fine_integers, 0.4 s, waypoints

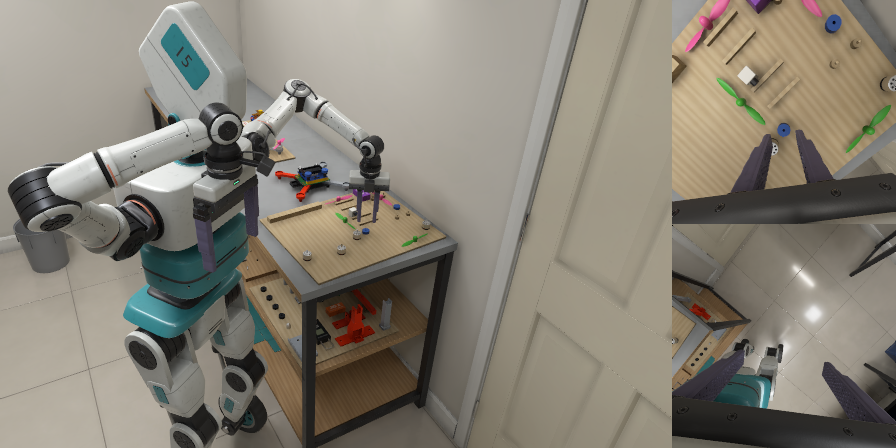R 318 -194 403, 0 0 -100, 0 -100 0, 128. L 305 528 74, 0 0 -100, 91 40 0, 39. Base. Camera 881 -875 1020, -37 75 -54, 89 46 3
31790,-19362,40308,-31406,3,-6,12800,30527,52764,7366,17150,26321,57,3916,0,0,0

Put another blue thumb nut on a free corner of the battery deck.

31792,-19356,40306,-31407,2,-6,12800,30426,52946,3135,16963,26441,44,3916,9,-5,-3
